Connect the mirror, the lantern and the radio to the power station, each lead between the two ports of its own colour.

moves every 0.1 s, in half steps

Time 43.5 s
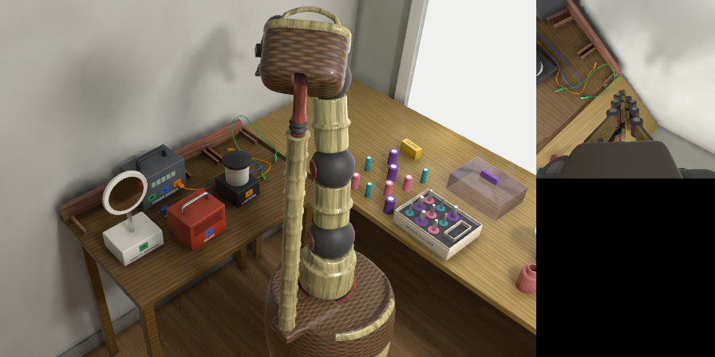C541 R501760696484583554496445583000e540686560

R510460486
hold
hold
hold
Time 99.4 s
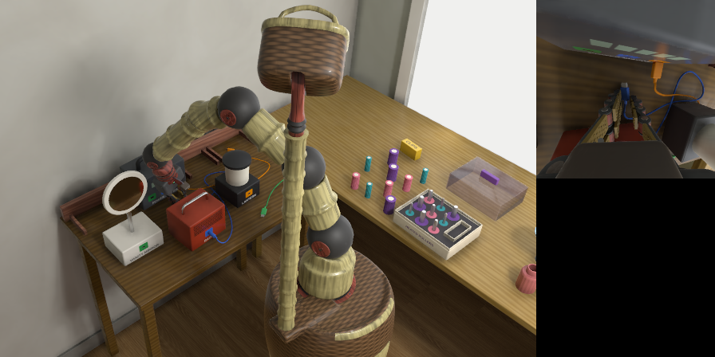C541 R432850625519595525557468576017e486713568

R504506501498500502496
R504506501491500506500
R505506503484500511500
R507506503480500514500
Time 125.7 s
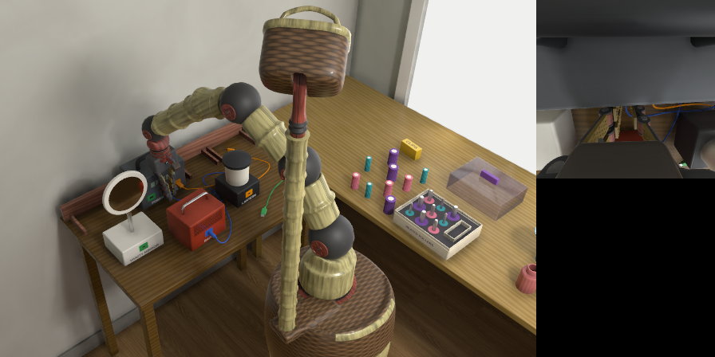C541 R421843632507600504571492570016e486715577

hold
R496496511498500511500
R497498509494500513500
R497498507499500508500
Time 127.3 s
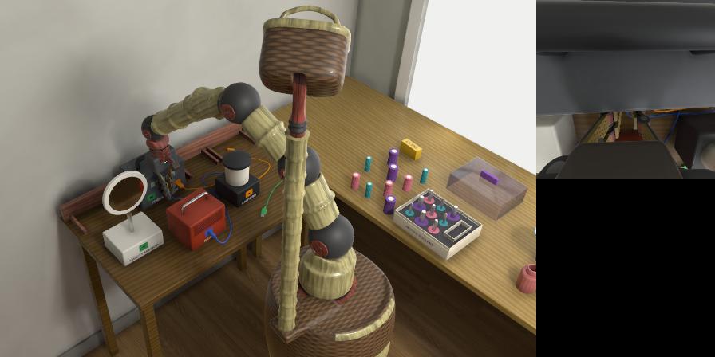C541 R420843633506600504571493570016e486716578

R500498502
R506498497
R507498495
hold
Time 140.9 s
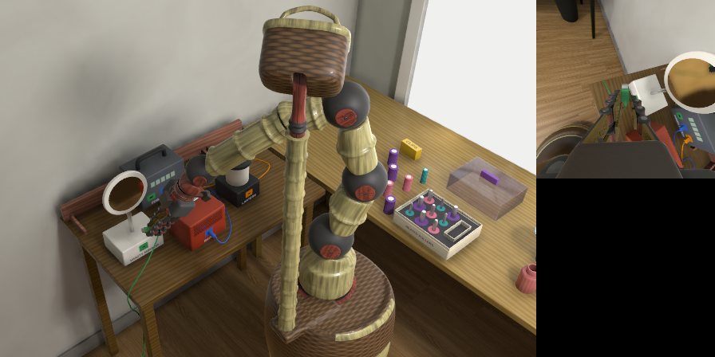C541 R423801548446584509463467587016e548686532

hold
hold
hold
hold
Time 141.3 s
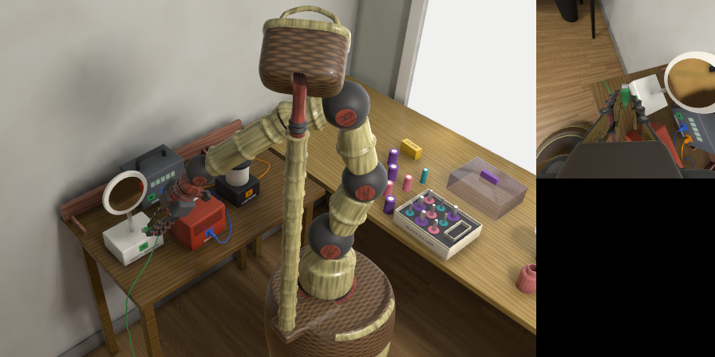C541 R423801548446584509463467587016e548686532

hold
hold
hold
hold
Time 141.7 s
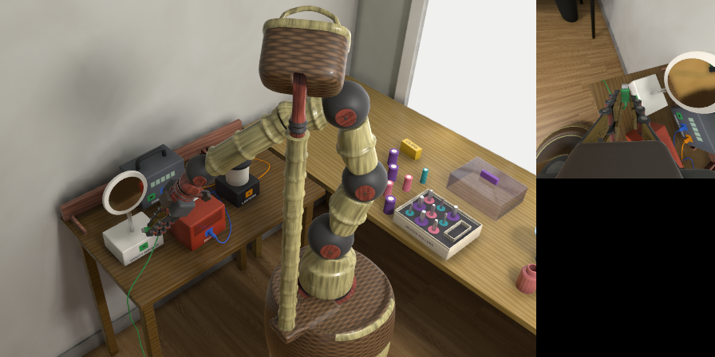C541 R423801548446584509463467587016e548686532

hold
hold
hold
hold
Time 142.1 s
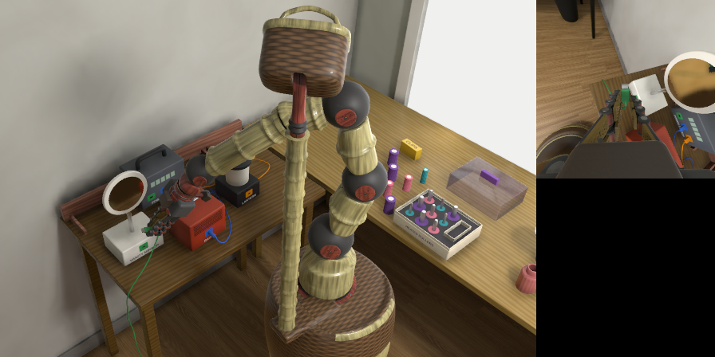C541 R423801548446584509463467587016e548686532

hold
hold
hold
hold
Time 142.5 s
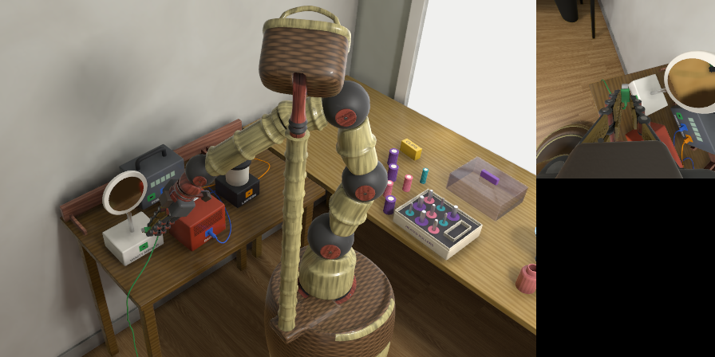C541 R423801548446584509463467587016e548686532

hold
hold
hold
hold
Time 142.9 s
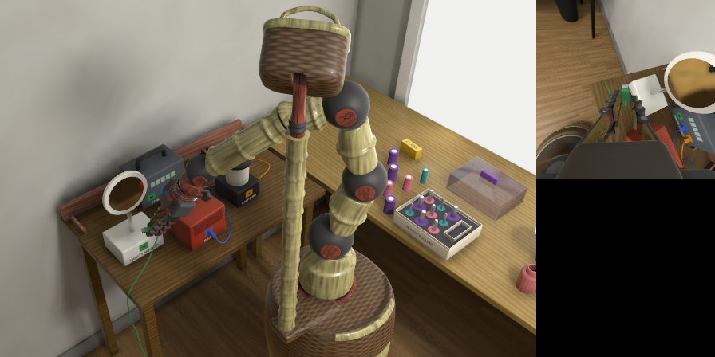C541 R423801548446584509463467587016e548686532

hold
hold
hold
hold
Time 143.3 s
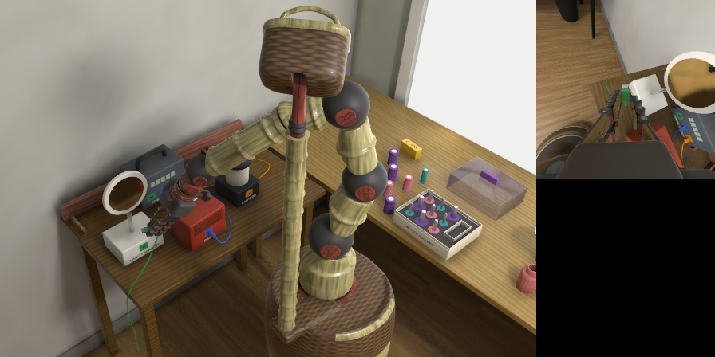C541 R423801548446584509463467587016e548686532

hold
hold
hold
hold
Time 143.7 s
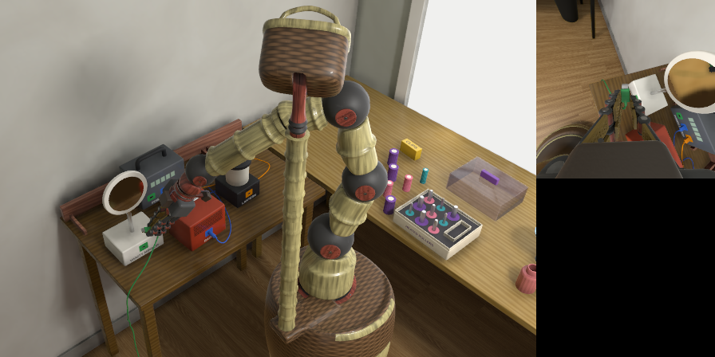C541 R423801548446584509463467587016e548686532

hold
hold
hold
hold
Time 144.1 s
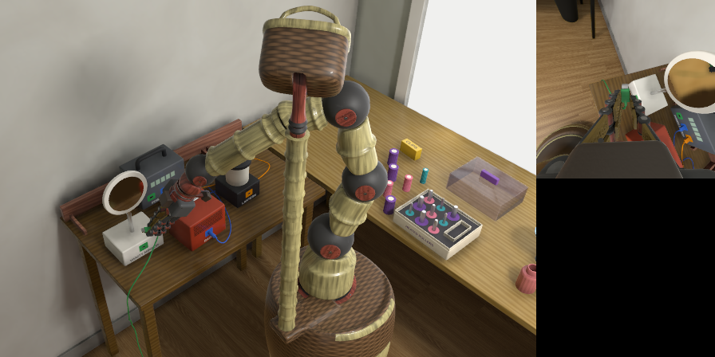C541 R423801548446584509463467587016e548686532

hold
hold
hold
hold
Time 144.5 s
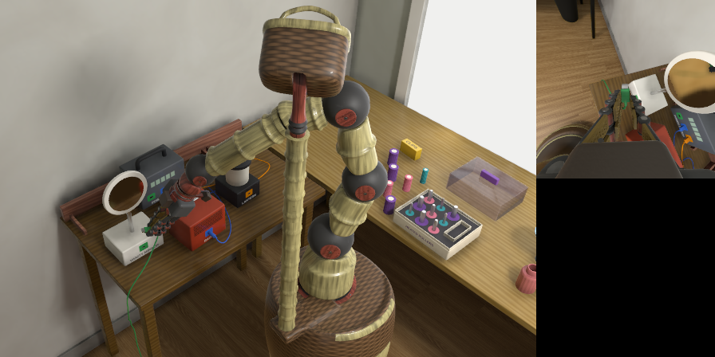C541 R423801548446584509463467587016e548686532

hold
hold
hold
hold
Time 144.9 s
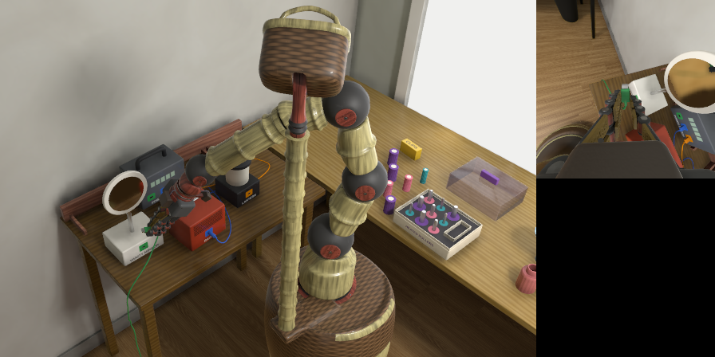C541 R423801548446584509463467587016e548686532

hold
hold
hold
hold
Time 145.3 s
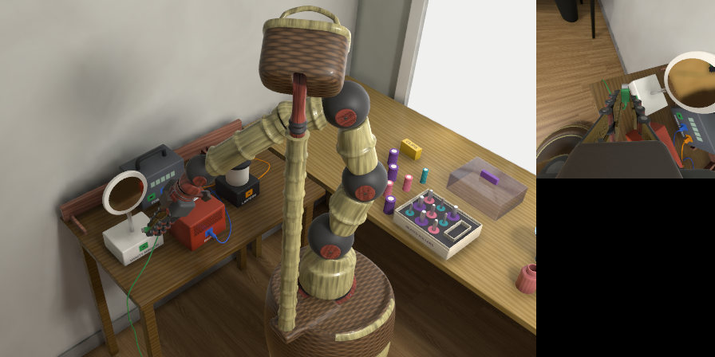C541 R423801548446584509463467587016e548686532

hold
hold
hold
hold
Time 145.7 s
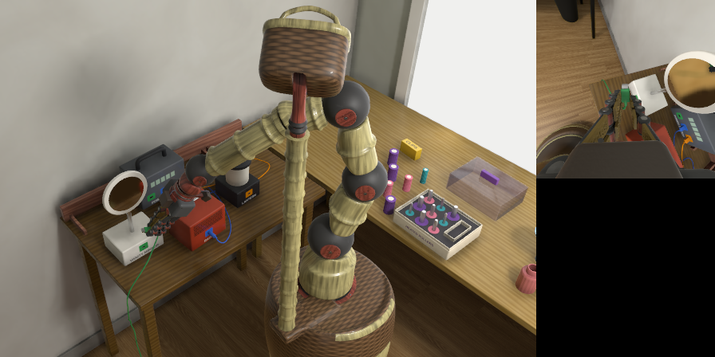C541 R423801548446584509463467587016e548686532

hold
R500492500
R486474492496504503500
R468450481492508503500
R455430474489512506500
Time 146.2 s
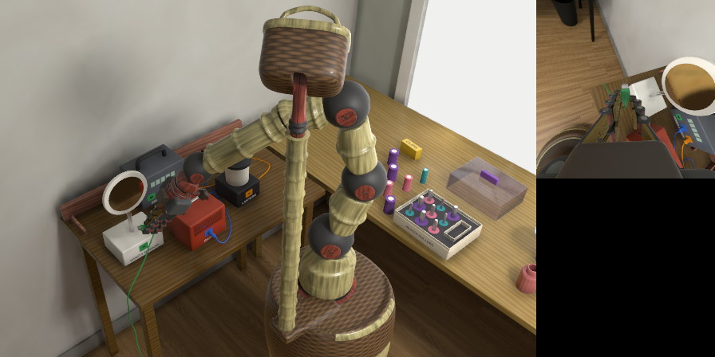C541 R420797546445583509466468589016e548685532

R448420473487514506500
R451410476486514511500
R458404479486516511500
R465400484486516513500
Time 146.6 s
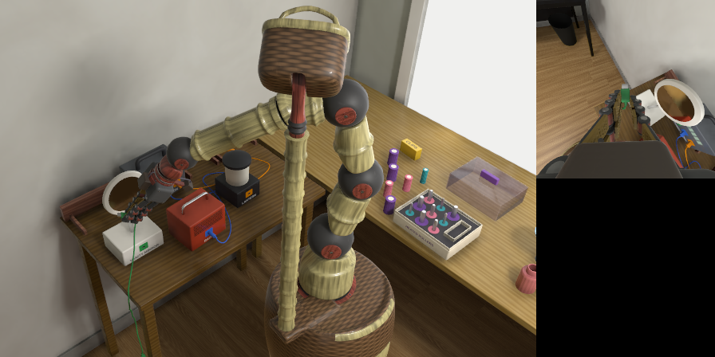C541 R410780542442581507478476594016e548684532

R469400487486516515500
R474398490486514515500
R480396491486514515500
R483394495486514515500
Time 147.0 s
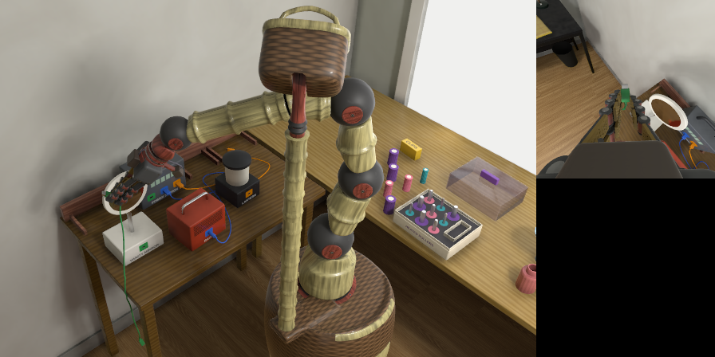C541 R404759539435576506490483598016e551684532

R485396497488514512500
R487394498488514512500
R490394500488512510500
R494392501488512510500
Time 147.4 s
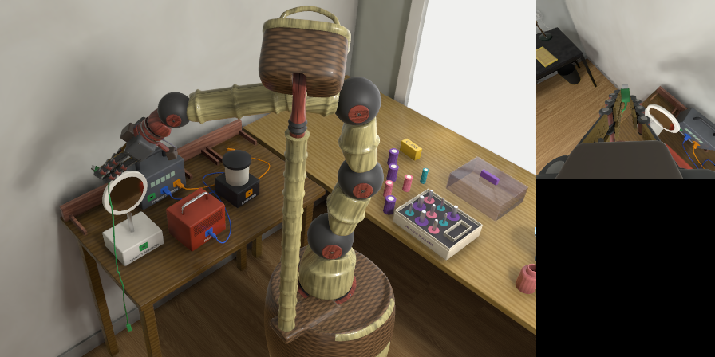C541 R400739539429571506501492600016e554683532

R496392503490512510500
R499392504490512510500
R499394506492512510500
R499394508491510508500
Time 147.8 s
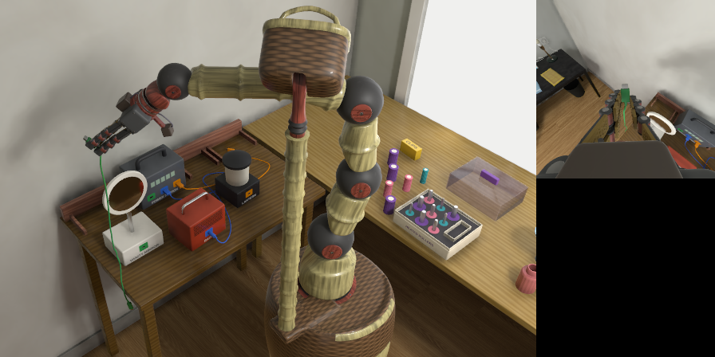C541 R399717540426567507509499600016e555682532

R502394510491510508500
R504394511491510508500
R504394511491510508500
R504396511491510506500
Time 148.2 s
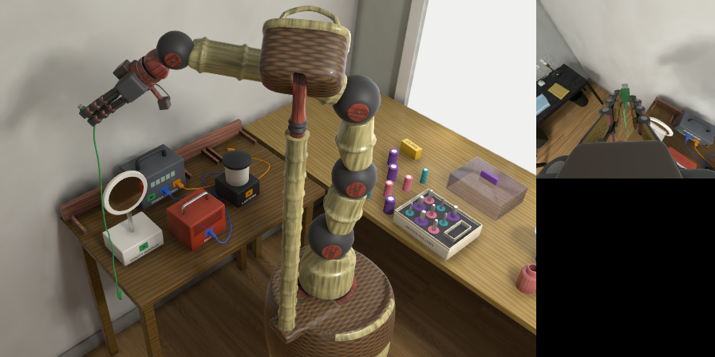C541 R399696542423564509516506598016e553681532

R504400511493510505500
R506414509495508505500
R505432507495506505500
R505458505
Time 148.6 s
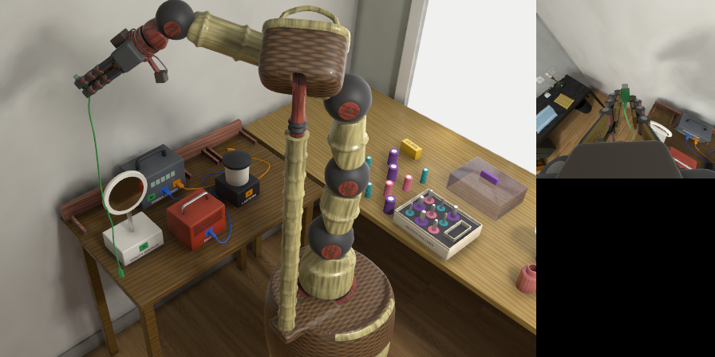C541 R400679545422562510522512597016e548681532

hold
hold
hold
hold
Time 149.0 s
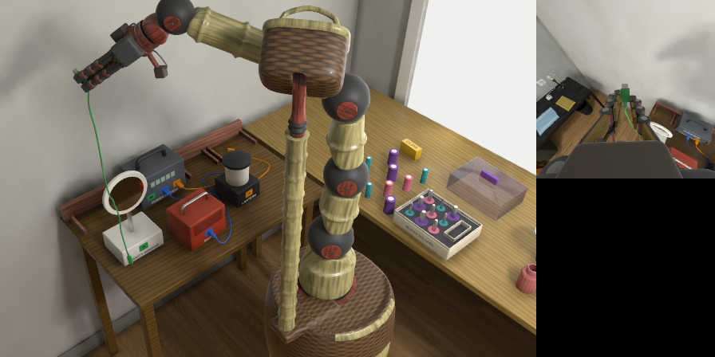C541 R399677545422561510522512597016e548681532

hold
R506496499
R508496499
hold
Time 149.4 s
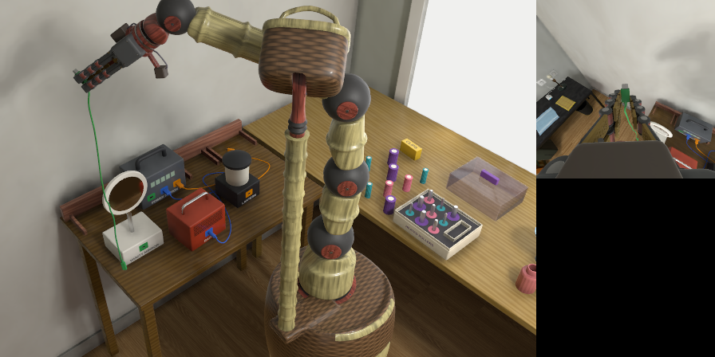C541 R400677545422561510522512597016e548681532

hold
hold
hold
hold
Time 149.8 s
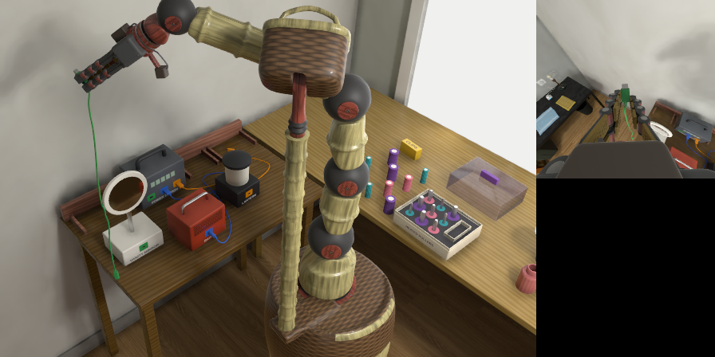C541 R400677545422561510522512597016e548681532

hold
hold
hold
hold
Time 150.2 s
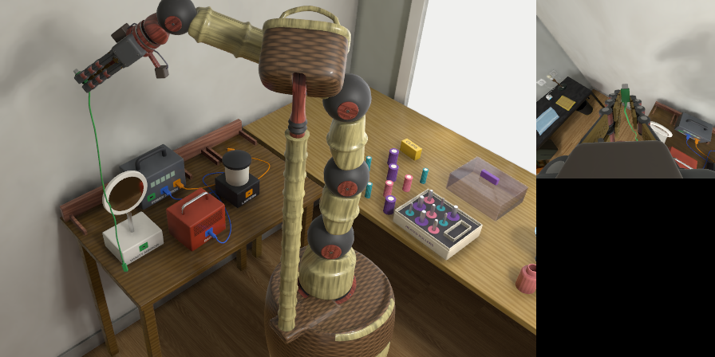C541 R400677545422561510522512597016e548681532

hold
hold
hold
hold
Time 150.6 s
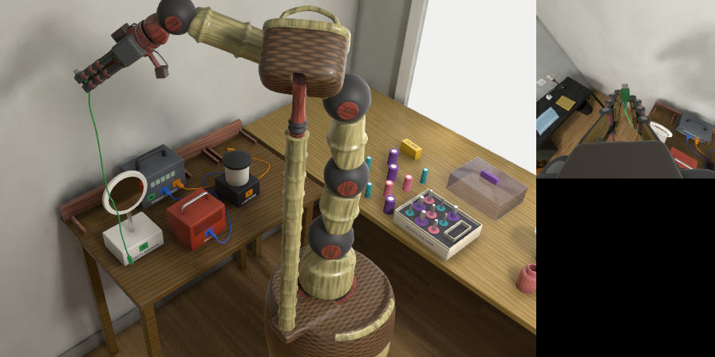C541 R400677545422561510522512597016e548681532

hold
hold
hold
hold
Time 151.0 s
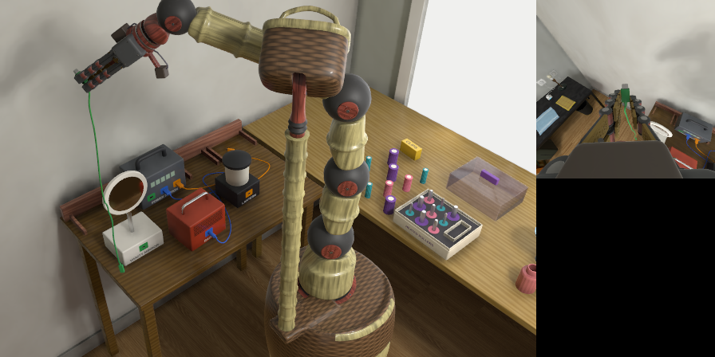C541 R400677545422561510522512597016e548681532

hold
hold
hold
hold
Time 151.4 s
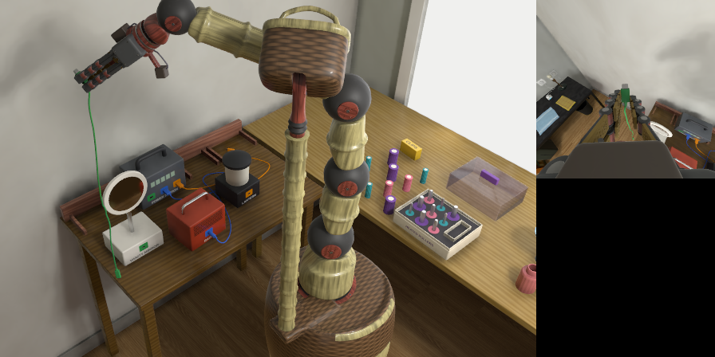C541 R400677545422561510522512597016e548681532

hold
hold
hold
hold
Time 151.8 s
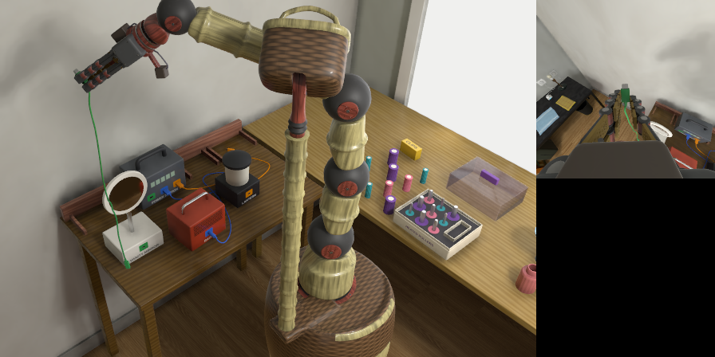C541 R400677545422561510522512597016e548681532

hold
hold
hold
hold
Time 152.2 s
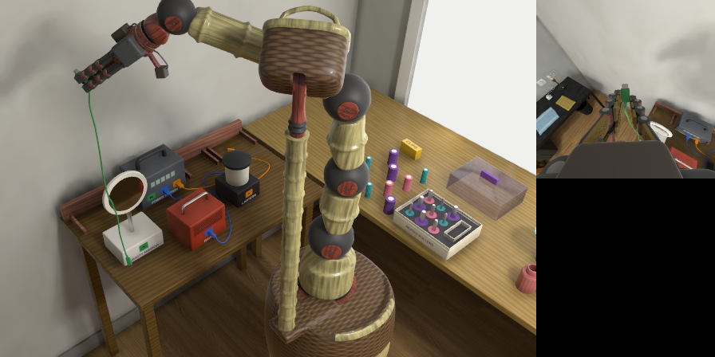C541 R400677545422561510522512597016e548681532

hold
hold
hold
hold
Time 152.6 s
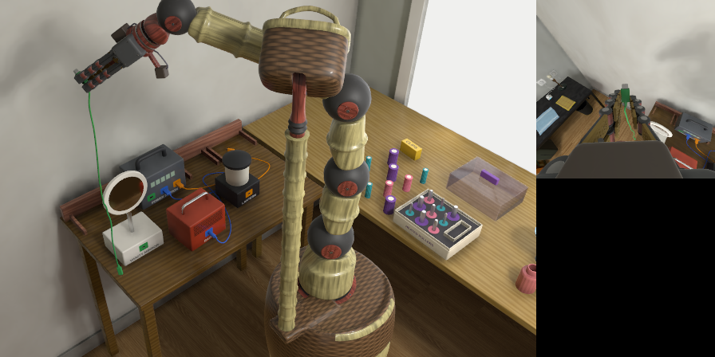C541 R400677545422561510522512597016e548681532

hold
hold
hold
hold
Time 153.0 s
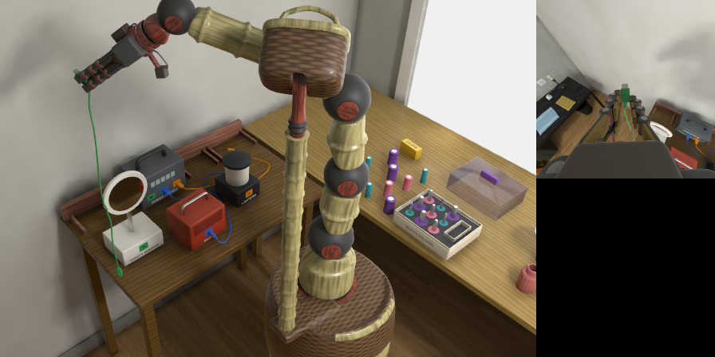C541 R400677545422561510522512597016e548681532

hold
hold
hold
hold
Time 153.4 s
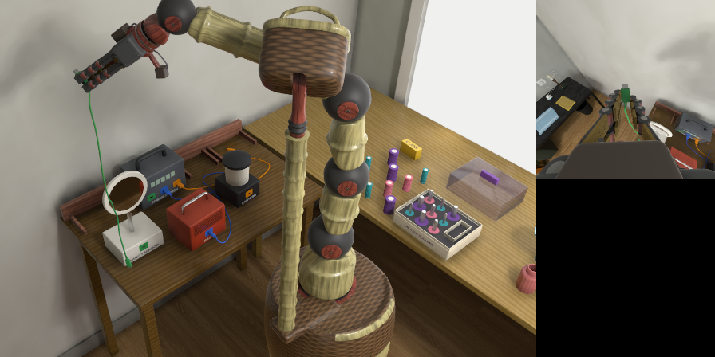C541 R400677545422561510522512597016e548681532

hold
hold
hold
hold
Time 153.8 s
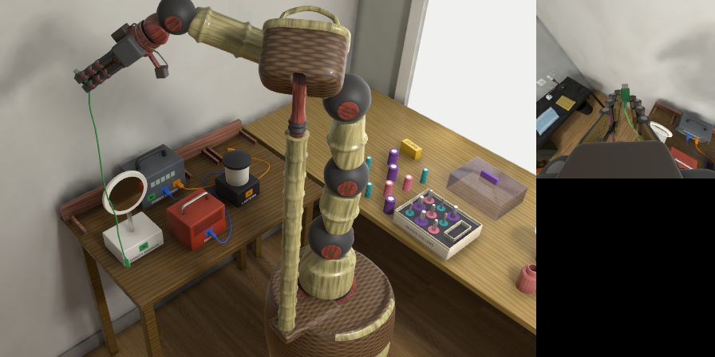C541 R400677545422561510522512597016e548681532

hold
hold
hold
R514500508500502500500
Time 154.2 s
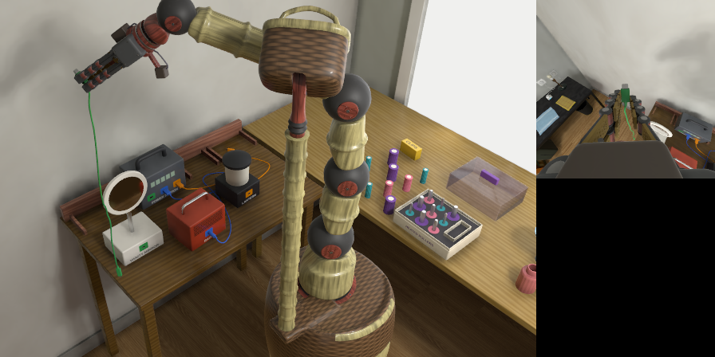C541 R400677545422561510522512597016e548681532

R521506516500504500500
R529510523498506498500
R531514527497508496500
R531518527497510496500
